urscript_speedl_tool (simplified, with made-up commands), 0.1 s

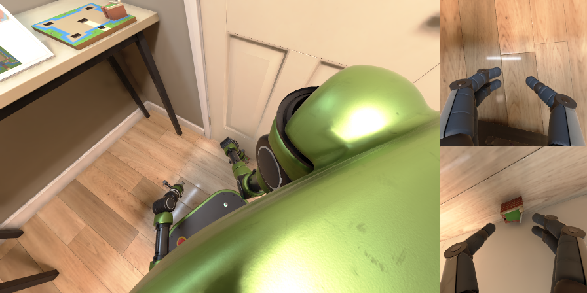R 166 984 460, 33 91 27, -64 0 77, 61, tips 0 -40 146, 12 39 146, -12 38 146. L -272 902 207, -32 90 29, 67 0 74, 41, tips 0 30 146, 12 -29 147, -12 -28 147. Base. Camera 1080, 0 87 49, 100 0 0

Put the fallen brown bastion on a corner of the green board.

right: speedl(in_tool([-0.001, -0.010, 0.041, -0.01, -0.01, 0.07]), a=5)
right: rq_move(132)
right: set_thumb([0.000, 0.000, 0.000])
right: set_index([0.000, 0.000, 0.000])
right: set_middle([0.000, 0.000, 0.000])
left: speedl(in_tool([0.000, 0.000, 0.000, 0.00, 0.00, 0.00]), a=5)
left: rq_move(171)
left: set_thumb([0.000, 0.000, 0.000])
left: set_index([0.000, 0.000, 0.000])
left: set_middle([0.000, 0.000, 0.000])
set_base([0.000, 0.000, 0.00])
